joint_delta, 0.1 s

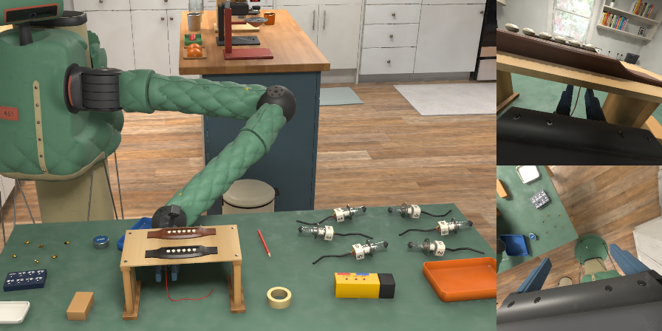R joints 119 24 -83 112 122 -96 92, 539 70 383, 0 0 -100, 0 -100 0, 110. L joints 101 87 -124 120 -28 -49 -65, 748 585 75, 98 20 -3, 20 -98 0, 23. Torso joints 520. Camera 1779 874 834, -90 -10 -43, -10 99 0

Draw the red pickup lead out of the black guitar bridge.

L498495502494502501501500
